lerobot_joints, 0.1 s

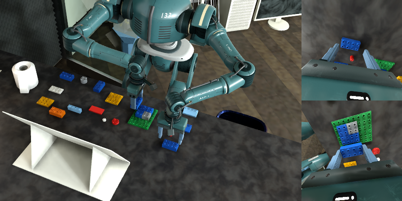R joints 86 10 -95 101 -95 86 2, 369 37 73, 0 0 -100, 100 0 0, 62. L joints 83 47 -92 94 84 -83 47, 491 240 53, 0 0 -100, 1 -100 0, 75. Torso joints 285. Base. Camera 1390 462 1169, -67 -24 -70, -37 93 4
{"right_j1.pos": 85.7, "right_j2.pos": 9.9, "right_j3.pos": -94.6, "right_j4.pos": 101.2, "right_j5.pos": -95.2, "right_j6.pos": 85.6, "right_j7.pos": 1.8, "right_grip.pos": 57, "left_j1.pos": 82.7, "left_j2.pos": 47.2, "left_j3.pos": -92.3, "left_j4.pos": 93.6, "left_j5.pos": 84.4, "left_j6.pos": -82.9, "left_j7.pos": 47.2, "left_grip.pos": 69, "t1.pos": 285.2, "forward.pos": 0.0, "left.pos": 0.0, "turn_left.pos": 0.0}

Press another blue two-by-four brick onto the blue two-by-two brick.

{"right_j1.pos": 84.7, "right_j2.pos": 5.7, "right_j3.pos": -95.2, "right_j4.pos": 97.2, "right_j5.pos": -96.0, "right_j6.pos": 85.0, "right_j7.pos": 2.1, "right_grip.pos": 48, "left_j1.pos": 82.5, "left_j2.pos": 47.3, "left_j3.pos": -92.2, "left_j4.pos": 92.4, "left_j5.pos": 84.3, "left_j6.pos": -82.5, "left_j7.pos": 45.9, "left_grip.pos": 69, "t1.pos": 285.2, "forward.pos": -0.1, "left.pos": -0.1, "turn_left.pos": 0.0}
